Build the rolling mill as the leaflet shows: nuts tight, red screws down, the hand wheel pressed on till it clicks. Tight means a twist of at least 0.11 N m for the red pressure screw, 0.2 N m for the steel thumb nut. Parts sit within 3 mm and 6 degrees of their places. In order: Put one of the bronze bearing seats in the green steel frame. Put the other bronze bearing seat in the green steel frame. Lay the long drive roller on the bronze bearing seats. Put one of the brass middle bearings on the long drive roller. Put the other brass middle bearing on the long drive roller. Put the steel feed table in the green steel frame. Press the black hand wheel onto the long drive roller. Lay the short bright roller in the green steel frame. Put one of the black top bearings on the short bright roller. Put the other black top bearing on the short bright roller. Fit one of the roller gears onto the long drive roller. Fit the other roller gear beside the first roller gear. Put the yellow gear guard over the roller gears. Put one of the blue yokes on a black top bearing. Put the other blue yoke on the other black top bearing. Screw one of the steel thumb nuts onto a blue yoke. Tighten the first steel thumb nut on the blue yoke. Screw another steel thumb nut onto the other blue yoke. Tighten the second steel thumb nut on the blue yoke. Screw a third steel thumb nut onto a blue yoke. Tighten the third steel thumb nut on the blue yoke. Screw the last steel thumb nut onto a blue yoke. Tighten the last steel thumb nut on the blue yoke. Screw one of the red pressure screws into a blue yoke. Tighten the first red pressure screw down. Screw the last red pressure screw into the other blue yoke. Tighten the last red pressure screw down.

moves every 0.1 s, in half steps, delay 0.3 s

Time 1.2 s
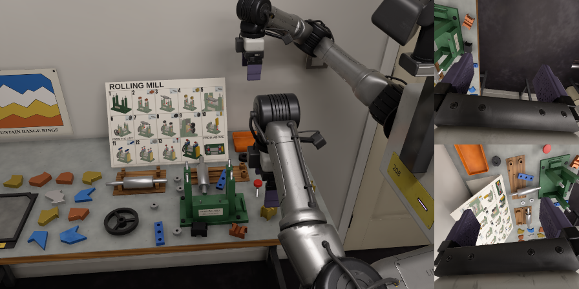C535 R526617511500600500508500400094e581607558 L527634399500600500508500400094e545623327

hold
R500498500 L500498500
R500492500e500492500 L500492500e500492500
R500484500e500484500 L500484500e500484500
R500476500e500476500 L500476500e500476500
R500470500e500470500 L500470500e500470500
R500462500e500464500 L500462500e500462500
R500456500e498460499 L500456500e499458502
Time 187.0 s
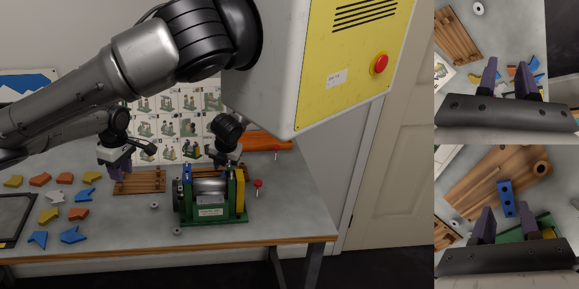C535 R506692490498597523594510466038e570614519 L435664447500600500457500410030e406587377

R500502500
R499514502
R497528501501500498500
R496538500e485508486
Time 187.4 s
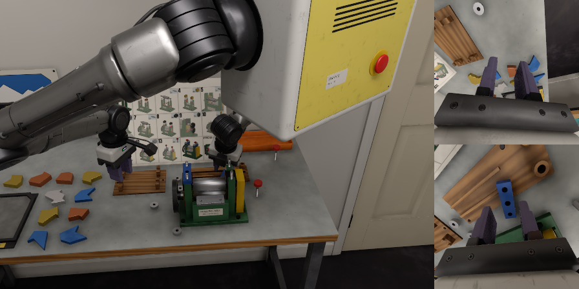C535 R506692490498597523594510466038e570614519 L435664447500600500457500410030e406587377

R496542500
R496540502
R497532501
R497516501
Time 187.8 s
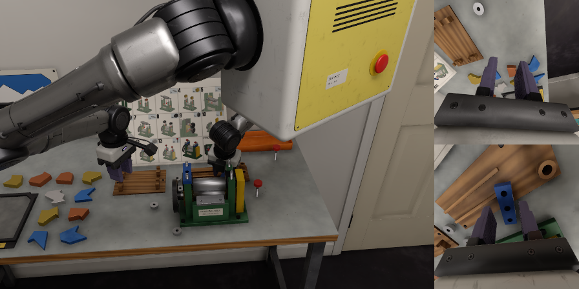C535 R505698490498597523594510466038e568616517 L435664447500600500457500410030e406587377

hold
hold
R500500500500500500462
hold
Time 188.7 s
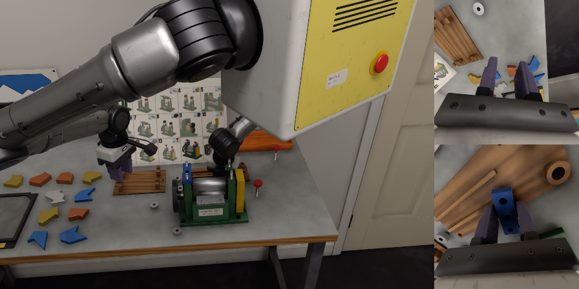C535 R504704490498597523594510466027e567618514 L435664447500600500457500410030e406587377

hold
R501484498
R503466499
R504444500
R504422500
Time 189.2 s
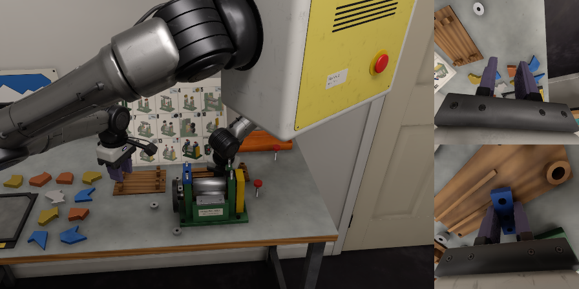C535 R505704490498597523594510466024e567618514 L435664447500600500457500410030e406587377

R503402499
R500392500
R499386497498500499500e500456539
R501386491497496498500
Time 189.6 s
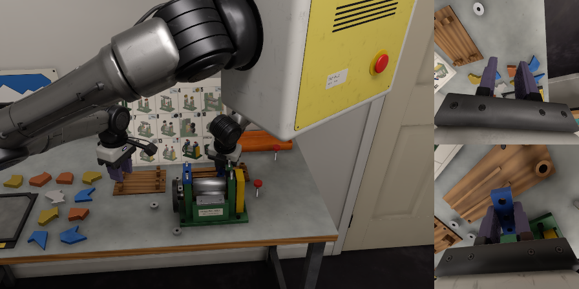C535 R506690490498597523594510466024e569614519 L435664447500600500457500410030e406587377

R503398467493486496500
R508418435488476493500
R509452406483464493500
R510484390479456492500
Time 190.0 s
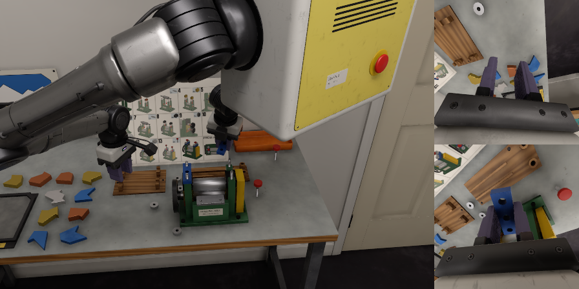C535 R506665488498598521595509469024e570605527 L435664447500600500457500410030e406587377

R513502394478460494500
R511508414481468496500
R506518450489480498500
R502524480496492500500
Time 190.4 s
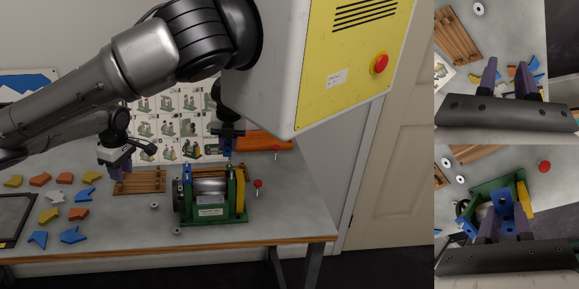C535 R508657467499600508600501496024e564604526 L435664447500600500457500410030e406587377

R500516496
R501506498
hold
hold
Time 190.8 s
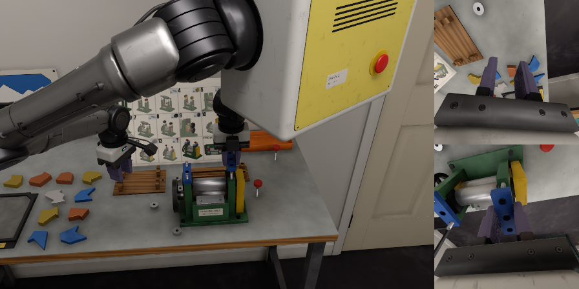C535 R509661458500600501600500508024e560608521 L435664447500600500457500410030e406587377

R499506502500498500500
R498516503
R499526502
R500530500
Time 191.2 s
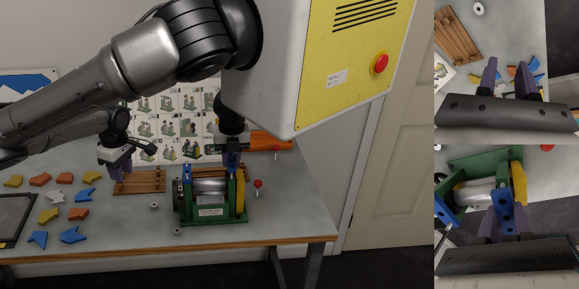C535 R510661458500600501600500508024e561609521 L435664447500600500457500410030e406587377

R500528500
R500522500
R500512500
hold
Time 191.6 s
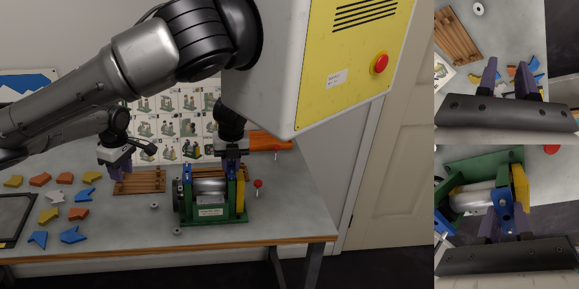C535 R509667458500600501600500509024e561610520 L435664447500600500457500410030e406587377

hold
R500502500500500500515
R500502500500500500506
hold
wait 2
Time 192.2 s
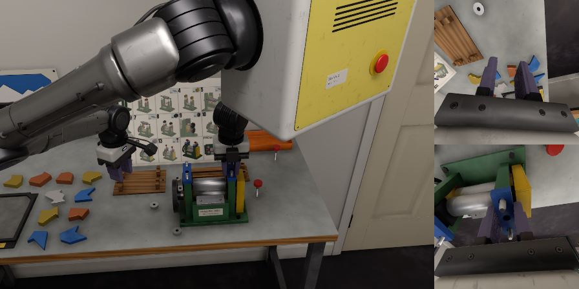C535 R509669458500600501600500509024e562611519 L435664447500600500457500410030e406587377

hold
hold
hold
R500484500 L508510507500490500510
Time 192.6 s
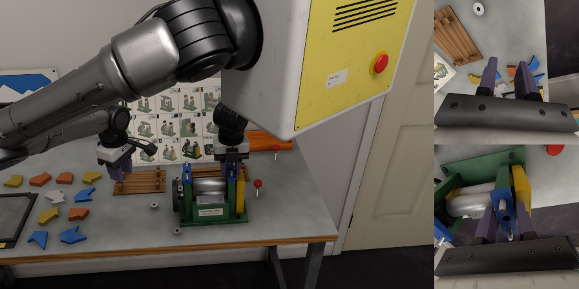C535 R509670458500600501600500509030e562611519 L435664447500600500457500410030e406587377

R502468501 L515524514500478500500
R509452517 L528540523500464500500
R519448534 L537556531500448500500
R538468566 L548570542500436500500
R554494589498500499500 L551576544500430500500e546568548
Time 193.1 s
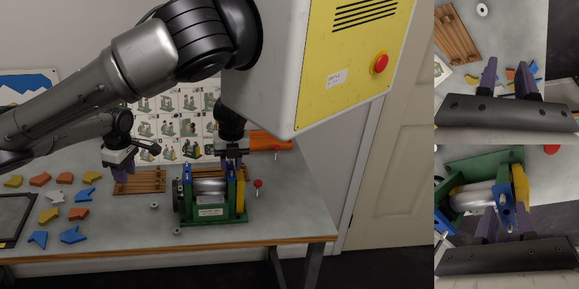C535 R510665458500600501600500509030e561610520 L437667449500600500468500405030e407589378

R559506601 L547576539500436500500
R558508603 L536570530502450501500
R557508600 L520558517502472501500
R559508601 L506542506500490500500
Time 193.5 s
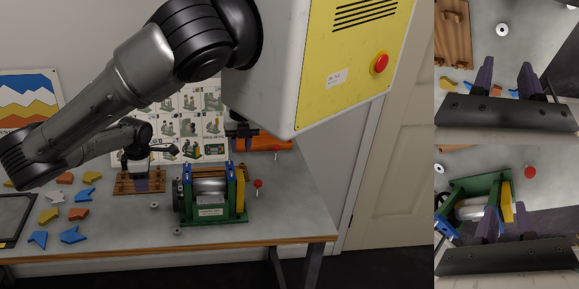C535 R517659471500600501600500509030e573602530 L446681456500600500510500400040e415603387

R558508603 L498520499
R557508600 L500504500
R557508600 L500500500
R557508600e568450502
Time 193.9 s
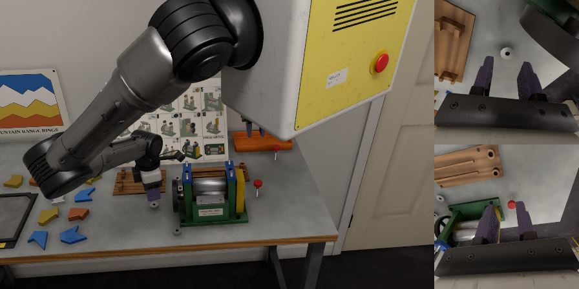C535 R532661497500600500600500509030e595591537 L451694461500600499534499406040e423612392

R552506593
R544504579
R534504557
R523502536
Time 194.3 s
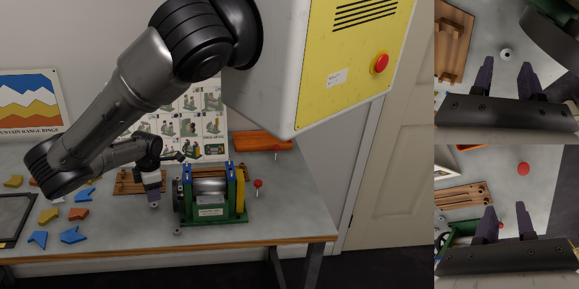C535 R543663516500600500600500509030e612580538 L451694460500600500534500406040e423613392

R511500518
R501500505
hold
hold
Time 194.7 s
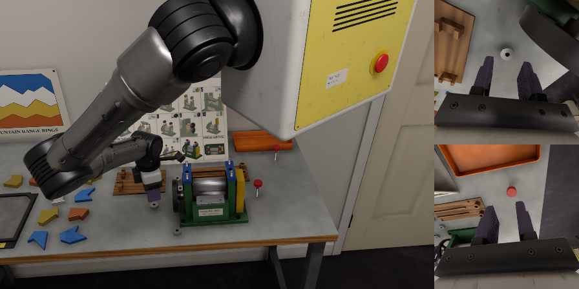C535 R551663530500600500600500509030e620575537 L451694461500600500534500406040e423613392

L500516500
L498532499
L501540498
L501542498e513512510
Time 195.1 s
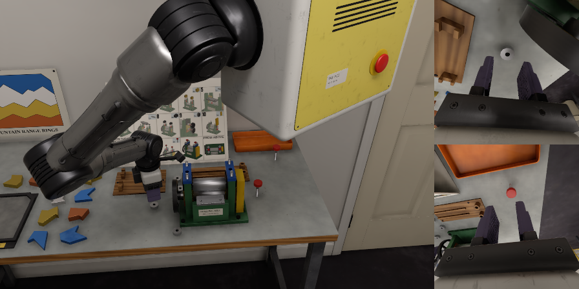C535 R551663530500600500600500509030e620575537 L451694461500600500534500406040e423613392

L501540498
L498530499
L500516500
L500506500
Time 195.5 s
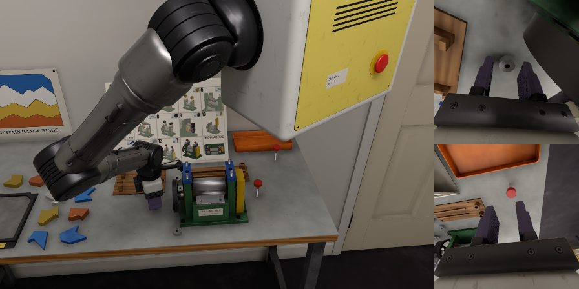C535 R551663530500600500600500509030e620575537 L451704460500600500534500406040e426615394

L500500500
hold
hold
hold
L500500500502500501460
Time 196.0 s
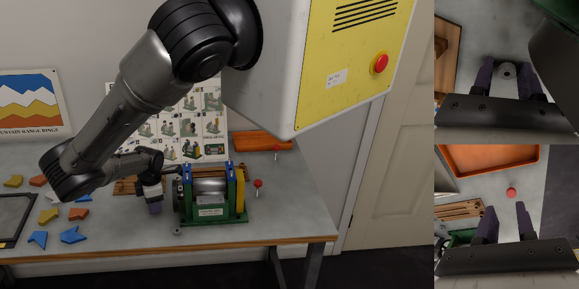C535 R551663530500600500600500509030e620575537 L451707460500600500533500406040e428617395

hold
hold
hold
hold
hold
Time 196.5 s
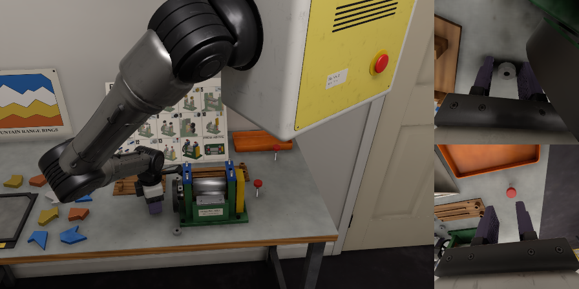C535 R551663530500600500600500509030e620575537 L451707460500600500534501406040e428617395

hold
hold
hold
hold
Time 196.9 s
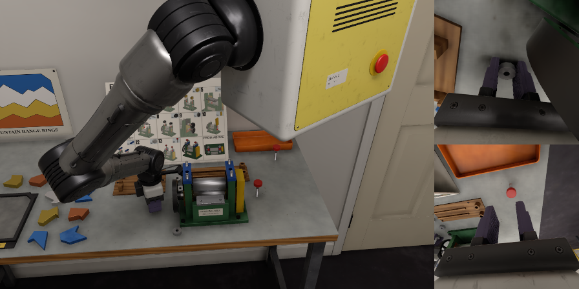C535 R551663530500600500600500509030e620575537 L451707460500600500534501406025e428617395

L500482500
L500460500
L501434498
L508410498e465466484
L516392493e462460485
L524380491498500499500e465462484
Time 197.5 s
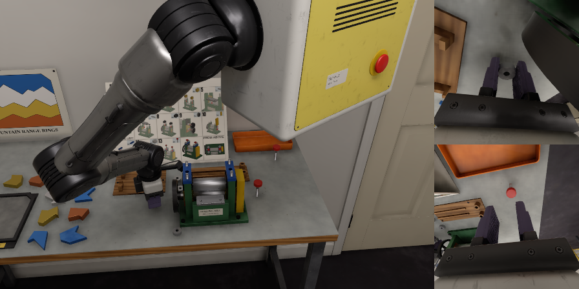C535 R551663530500600500600500509030e620575537 L451701460499600501534501406024e427616393

L530378488e469464489
L534382485e475468495
L555398477e487484502
L577424466e502504508
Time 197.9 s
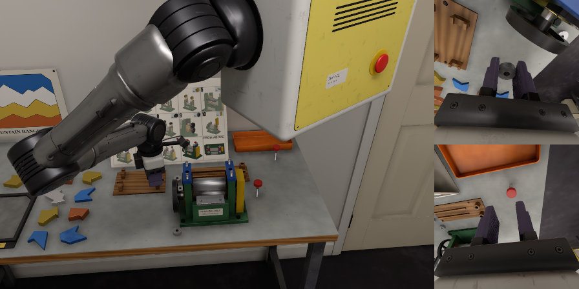C535 R551663530500600500600500509030e620575537 L455676458499600501534501406024e419608389

L592464461e520524514
L591496463
L561520475
L527530490
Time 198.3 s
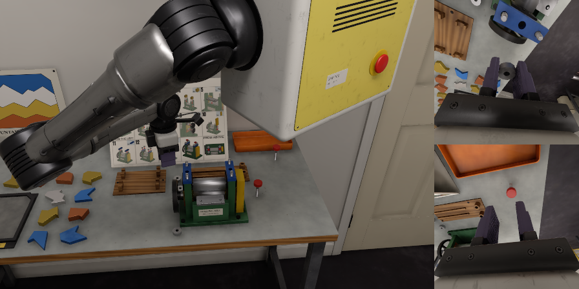C535 R551663530500600500600500509030e620575537 L468656453499600501534501406024e416604389

L506522497
hold
hold
hold
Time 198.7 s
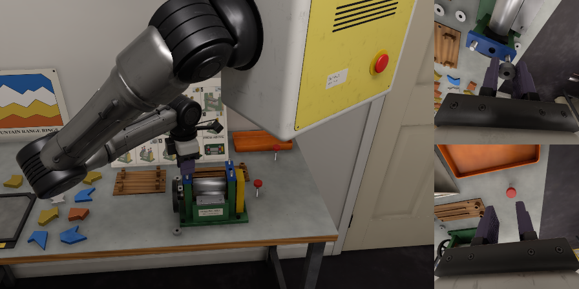C535 R551663530500600500600500509030e620575537 L479661448500600500534500406024e421611390

L500506500
L500512500
L502514501
L500514500
L500514500
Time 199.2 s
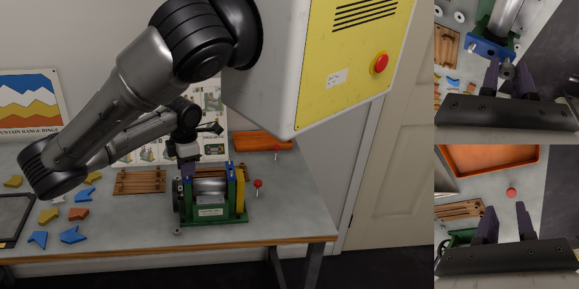C535 R551663530500600500600500509030e620575537 L479662448500600500534500406024e422611390

L500514500
hold
hold
L499502502500542500500e487484518
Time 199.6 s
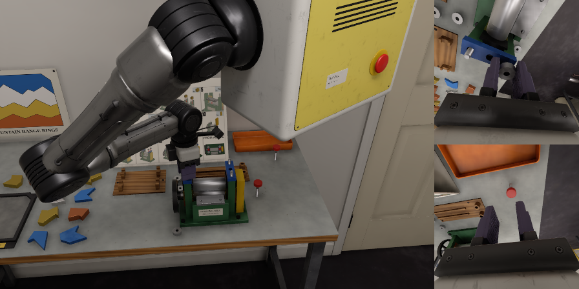C535 R551663530500600500600500509030e620575537 L479665448500600500534500406023e423612390

L499502502500586500500
L499502502500602500500
L499502502500604500500e477466535
L499502502500604500500
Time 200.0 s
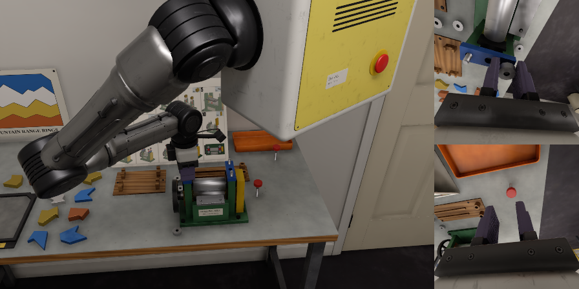C535 R551663530500600500600500509030e620575537 L479665448500600500512500401024e422611391

L499502502500604500500
L499502502500604500500e481464540
L500502500500604500500
L500502500500604500500
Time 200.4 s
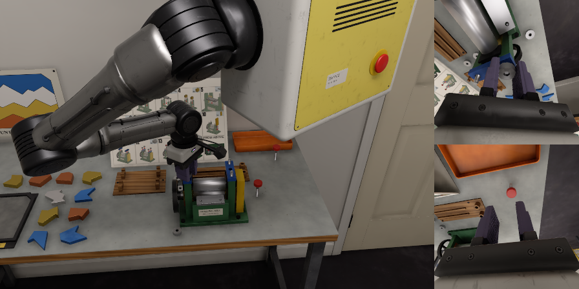C535 R551663530500600500600500509030e620575537 L479665448500600500447500416023e417604398

L500502500500604500500e489462542
L500502500500604500500
L500502500500602500500
L500502500500602500500e496460546
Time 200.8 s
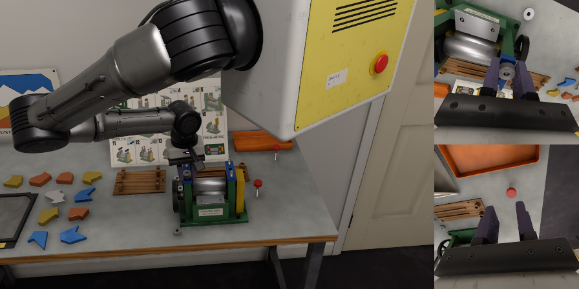C535 R551663530500600500600500509030e620575537 L479665448500600500402500478023e413596406

L500502500500604500500
L500502500500604500500
L500502500500602500500e502470536
L500502500500602500500e502480524
